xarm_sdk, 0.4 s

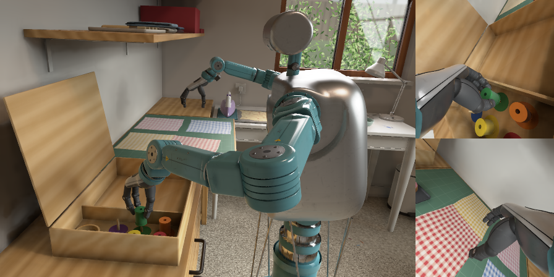R 514 -437 193, 0 0 -100, 97 22 0, 73, tips 15 3 125, 21 91 125, 4 91 125. L 466 329 72, 0 0 -100, -91 41 0, 23, tips 15 -27 125, 25 -64 126, 6 -65 125. Base. Camera 162 1010 532, 18 -93 -32, -98 -20 4
right.set_servo_cartesian([513.5, -436.7, 192.8, -180.0, 0.1, 103.0])
right.set_gripper_position(645)
right.move_thumb(14.7, 2.9, 124.5)
right.move_index(21.0, 90.6, 125.5)
right.move_middle(4.1, 90.9, 125.4)
left.set_servo_cartesian([465.9, 329.1, 71.6, 179.9, 0.1, -114.2])
left.set_gripper_position(202)
left.move_thumb(15.3, -26.9, 124.6)
left.move_index(24.7, -64.1, 125.6)
left.move_middle(5.9, -65.3, 125.1)
base.move(0.0, 0.0, 0.0)

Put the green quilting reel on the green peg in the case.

right.set_gripper_position(646)
right.move_thumb(14.8, 3.5, 124.8)
right.move_index(21.0, 90.8, 125.5)
right.move_middle(4.1, 90.8, 125.4)
left.set_servo_cartesian([465.7, 329.1, 53.8, 179.9, 0.1, -114.2])
left.set_gripper_position(74)
left.move_thumb(16.2, -40.9, 120.4)
left.move_index(23.2, -56.1, 123.5)
left.move_middle(5.9, -60.6, 123.3)
base.move(0.0, -0.1, 0.0)
